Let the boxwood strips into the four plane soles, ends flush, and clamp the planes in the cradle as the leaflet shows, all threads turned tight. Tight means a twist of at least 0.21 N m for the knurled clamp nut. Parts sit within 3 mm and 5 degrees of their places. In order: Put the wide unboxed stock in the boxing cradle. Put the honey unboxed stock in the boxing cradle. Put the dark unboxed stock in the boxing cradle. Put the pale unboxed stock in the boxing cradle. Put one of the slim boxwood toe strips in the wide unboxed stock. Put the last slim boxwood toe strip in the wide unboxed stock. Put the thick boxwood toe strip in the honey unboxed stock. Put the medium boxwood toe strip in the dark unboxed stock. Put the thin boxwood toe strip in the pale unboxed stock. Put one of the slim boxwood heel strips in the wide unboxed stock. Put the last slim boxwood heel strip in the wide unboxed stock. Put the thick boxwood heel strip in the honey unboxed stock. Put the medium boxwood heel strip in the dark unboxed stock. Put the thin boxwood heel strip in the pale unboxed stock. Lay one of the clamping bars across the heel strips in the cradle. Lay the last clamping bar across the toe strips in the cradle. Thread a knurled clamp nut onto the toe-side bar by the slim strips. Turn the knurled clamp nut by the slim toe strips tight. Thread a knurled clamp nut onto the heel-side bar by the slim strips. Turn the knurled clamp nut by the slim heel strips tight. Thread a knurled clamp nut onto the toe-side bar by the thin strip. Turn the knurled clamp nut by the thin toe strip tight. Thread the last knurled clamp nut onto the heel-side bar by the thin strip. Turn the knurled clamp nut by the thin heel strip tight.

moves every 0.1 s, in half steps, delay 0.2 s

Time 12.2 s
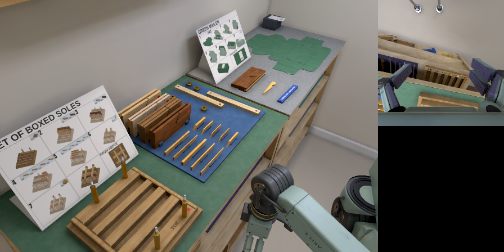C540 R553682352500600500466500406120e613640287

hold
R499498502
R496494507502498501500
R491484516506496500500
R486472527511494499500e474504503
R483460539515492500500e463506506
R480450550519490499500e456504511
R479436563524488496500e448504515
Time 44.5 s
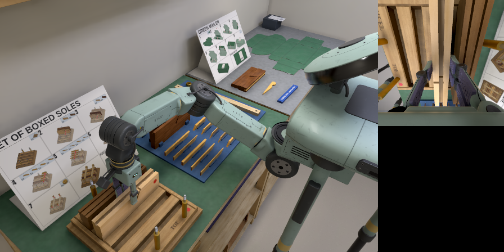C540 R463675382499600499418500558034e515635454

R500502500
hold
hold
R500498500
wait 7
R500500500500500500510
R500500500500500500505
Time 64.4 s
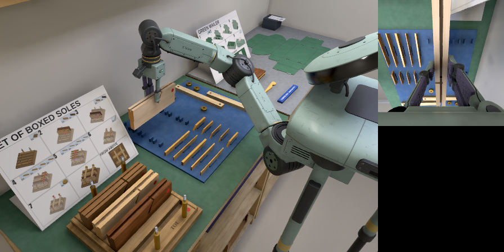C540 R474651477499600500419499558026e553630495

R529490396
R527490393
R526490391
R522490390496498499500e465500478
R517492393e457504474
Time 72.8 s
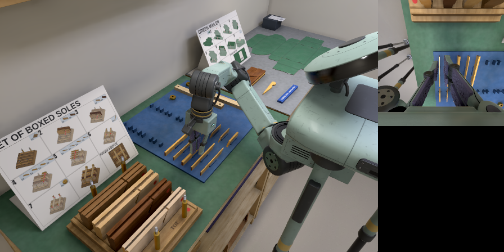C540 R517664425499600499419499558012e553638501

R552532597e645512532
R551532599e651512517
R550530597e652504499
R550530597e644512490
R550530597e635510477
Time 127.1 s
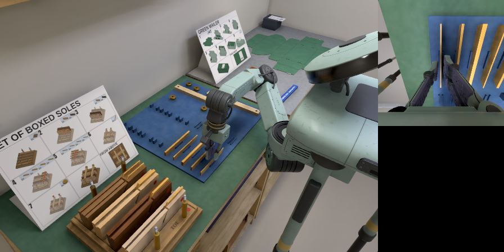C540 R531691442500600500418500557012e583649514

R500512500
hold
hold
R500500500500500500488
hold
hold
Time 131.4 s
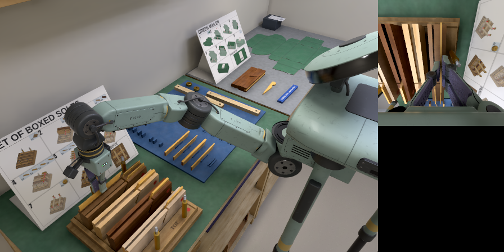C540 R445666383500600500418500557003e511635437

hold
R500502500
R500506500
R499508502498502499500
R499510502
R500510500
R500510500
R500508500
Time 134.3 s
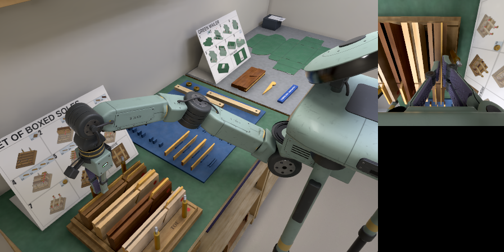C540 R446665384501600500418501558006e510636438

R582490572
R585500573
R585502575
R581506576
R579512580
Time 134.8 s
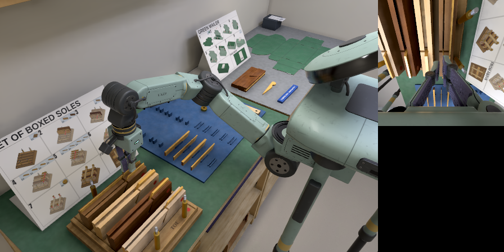C540 R465661401499600500418500558010e521630462

R576518583
R570522586
R563528588
R560534591
R557538593e570544571
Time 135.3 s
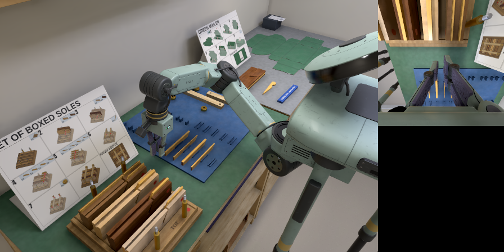C540 R485665422499600500418500558012e537633486

R553542594e575544566
R549544594e592522557
R545542591e595516547
R544538583e587516537
R537536570e582506525
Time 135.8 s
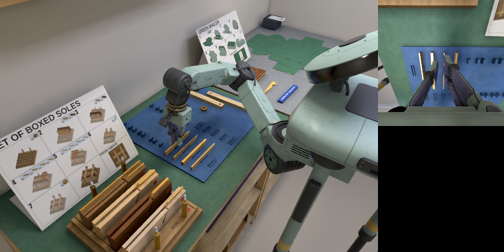C540 R499675446500600499418500558012e558641505

R525536551e562502515
R516538531
R506530514
R503520505
R500510500
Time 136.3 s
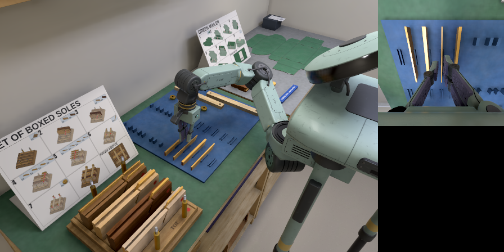C540 R506685460500600499418501558012e577645511

R500504500
hold
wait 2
R500510500
R498520499502500501500
R498526501
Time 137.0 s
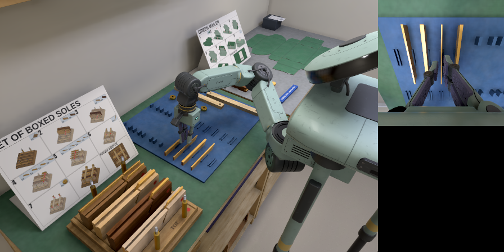C540 R506687460500600500418501558012e577646512

R498526501
R500524500
R500522500
R500512500
R500504500
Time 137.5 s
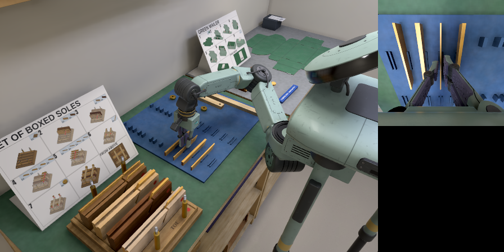C540 R506693461500600501418500558012e577649513

hold
R500500500500500500488
hold
hold
hold
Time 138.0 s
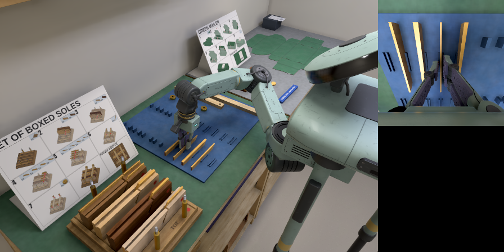C540 R506695461500600500418500558008e577649513

hold
hold
R500478500
R495452495
R482432474
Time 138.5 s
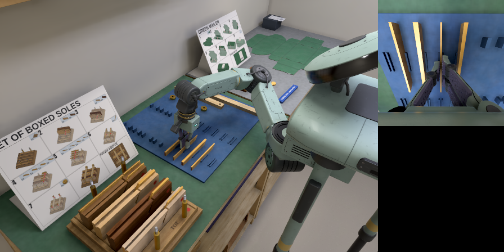C540 R506694461500600500418500558003e577649513

R467426454
R454426435
R447434427
R445440422
R443442420499500502500
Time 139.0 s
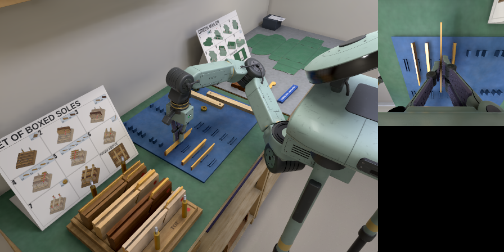C540 R498676450501600501418500558003e567639507

R441444419
R442446417e419478434
R440456417e413498432
R437466414e417496425
R435478412
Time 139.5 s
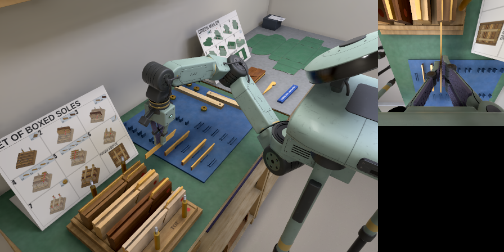C540 R483661429500600501418500558003e546628491

R436486410
R434496409
R432506409
R432514409
R434518409
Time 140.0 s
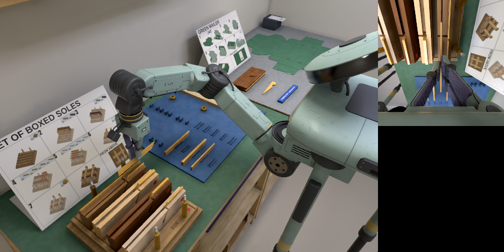C540 R466657405501600501418501558003e526626468

R440518417
R447520429
R459524447
R473530470
R485530487
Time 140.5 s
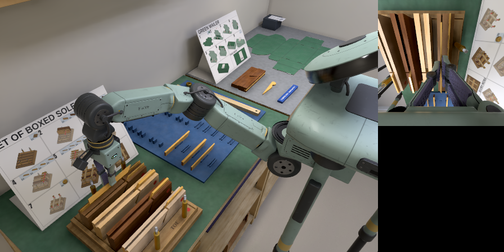C540 R451661383501600501418500558003e514630442

R494522498
R500512500
hold
hold
hold
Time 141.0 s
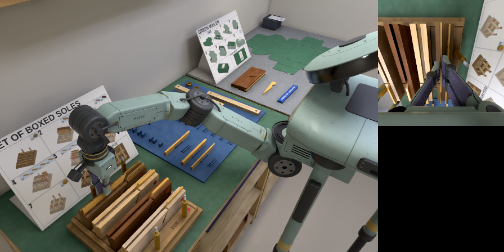C540 R448666381500600501418500558003e512633438

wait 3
R500502500
R500508500498500499500
R500512500
R500512500
R502510501
R500510500
R500512500
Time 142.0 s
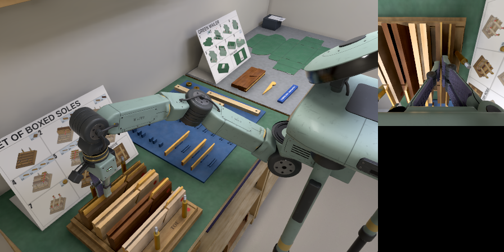C540 R448668380500600500418500558003e511634439

R500512500
R500508500
R500504500
hold
hold
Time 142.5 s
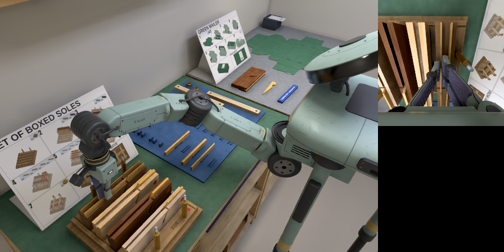C540 R448671380500600500418500558003e511635440

R500500500500500500500
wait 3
R500500500500500500510
hold
R500500500500500500504
hold
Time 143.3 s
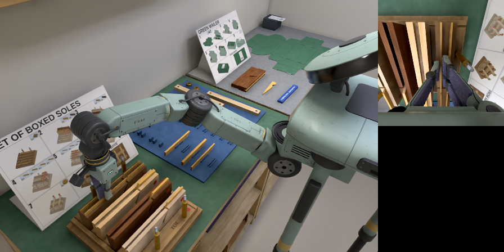C540 R448671380500600500418500558008e511635440

hold
hold
hold
hold
hold
R500480500
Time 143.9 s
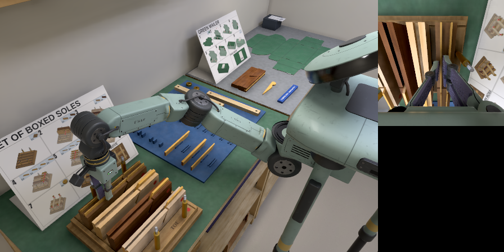C540 R448671380500600500418500558007e511635440

R507460506
R531450523
R557456543500500500511
R573474558
R584490565
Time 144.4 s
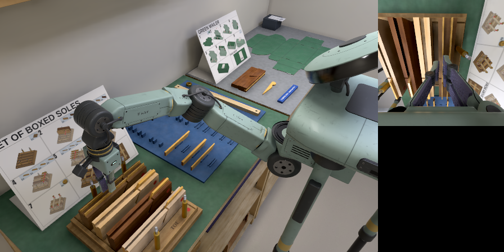C540 R453663384500600500418500558007e513632441

R591500569
R592504571e546508602
R587508574e543526599
R584512577e547528594
R578518580
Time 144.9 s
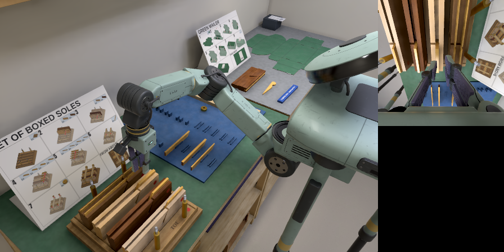C540 R475661401499600500418499558018e525628467

R575522581
R568528583e576518579
R563532586e581522574
R562538590
R556542588
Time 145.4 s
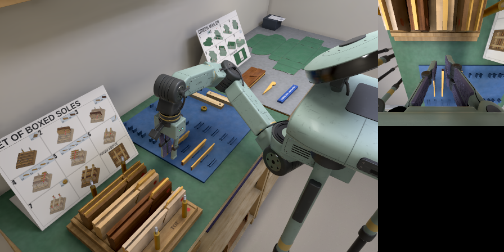C540 R494667422499600500418499558018e541634491

R554544590e589538562
R553542587e605518550
R547538579e604504535
R541536569e588516528
R530536550e558526522
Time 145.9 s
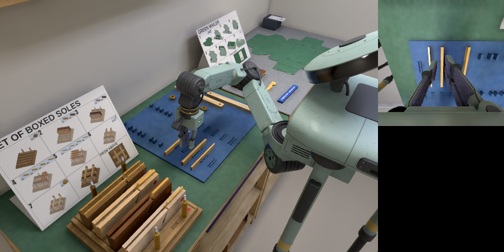C540 R509677445499600500418500558018e565642508

R517536530e542512512
R508532515e531492502
R503522505e521486500
Re507490498
hold
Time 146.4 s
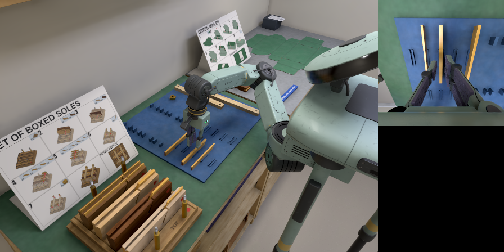C540 R514686455500600500418500558018e581645512

R500500500
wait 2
R500514500
R500528500
R500534500
R500532500
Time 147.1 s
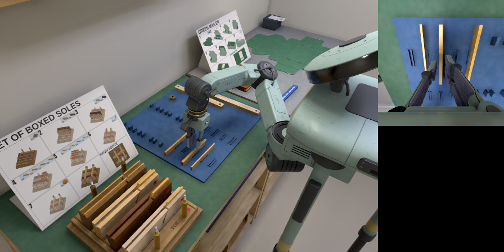C540 R514688455500600500418500558018e582644512

R500520500
hold
hold
R500498500500500500482
hold
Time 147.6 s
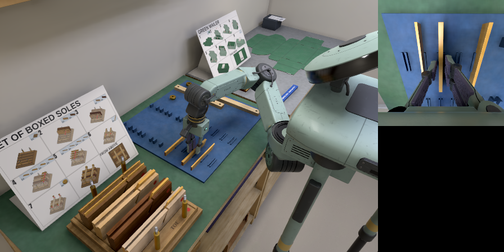C540 R514694455500600500418500558018e582647513

R500500500
hold
hold
hold
hold
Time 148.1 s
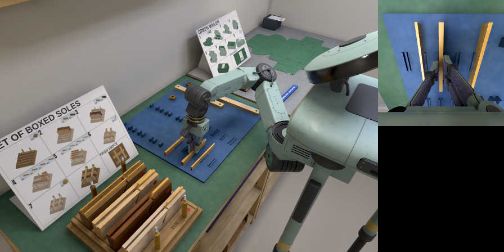C540 R514694455500600500418500558009e582647513

hold
R501478498
R495454495
R482432476
R467424454
R456428436
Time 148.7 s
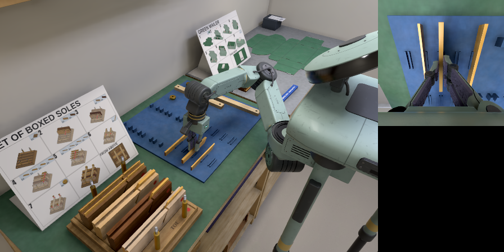C540 R514690454500600500418500558008e581645512

R448434425
R445438420e410462450
R443440420e402480448
R443444420e411476440
R443448420e412482436
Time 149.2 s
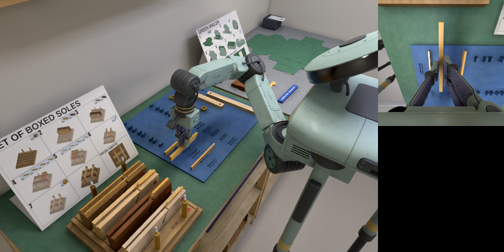C540 R503671438501600500418500558008e563631501

R441454415e409492431
R438466410e416488423
R436478410e430482416
R436484408e435488413
R436496410e426514413
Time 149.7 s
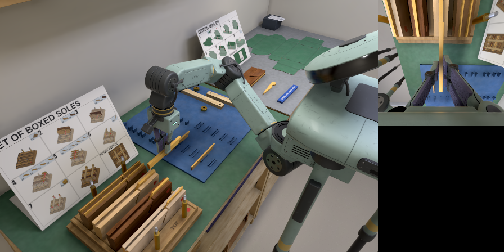C540 R487658416501600500418501558008e538627483

R434506409e429522412
R432516407e439518406
R436516410e453510406
R440516417e462514411
R448518432
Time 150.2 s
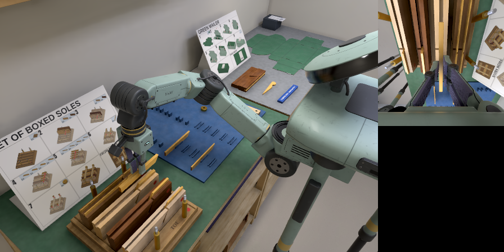C540 R470657391502600500418501558008e520628458

R460526449
R474530466
R486528484
R495522496
R499512502
